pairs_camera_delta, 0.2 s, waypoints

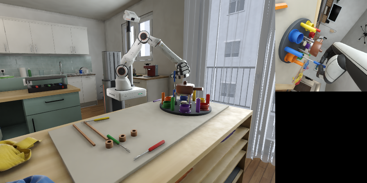R 275 -107 1036, -78 39 -49, 59 16 -80, 0, tips 24 52 155, 26 77 157, 9 62 94, -14 59 83, -31 58 76. Base. Camera 315, -3 -98 -20

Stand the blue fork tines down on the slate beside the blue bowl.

position x=+0 y=+10 z=+2 thumb thumb_x=+0 thumb_y=+3 thumb_z=-1 index index_x=+0 index_y=-2 index_z=-1 middle middle_x=+0 middle_y=+0 middle_z=+0 ring ring_x=+0 ring_y=+0 ring_z=+0 little little_x=+0 little_y=+0 little_z=+0 | base forward=+0 left=+0 turn_left=+0.0
